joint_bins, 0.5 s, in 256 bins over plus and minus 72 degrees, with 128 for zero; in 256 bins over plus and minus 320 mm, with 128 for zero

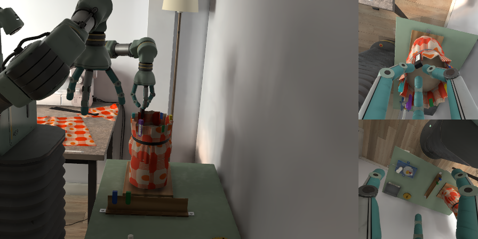R joints 123 33 -75 107 -107 142 119, 356 -138 478, 0 0 -100, 0 100 0, 142, tips 0 -82 147, 71 41 147, -71 41 147. L joints 129 69 -118 95 -116 121 29, 435 460 313, -1 -2 -100, 69 72 -2, 21, tips 0 18 146, 17 -8 146, -17 -9 146. Torso joints 336. Base. Camera 581 -1113 751, 1 95 -30, 100 2 8

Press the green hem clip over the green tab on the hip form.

128 128 128 128 128 128 128 255 128 128 128 128 128 128 128 128 128 115 107 147 149 142 118 155 50 128 128 128 128 128 129 128 128 128 128 128 128 128
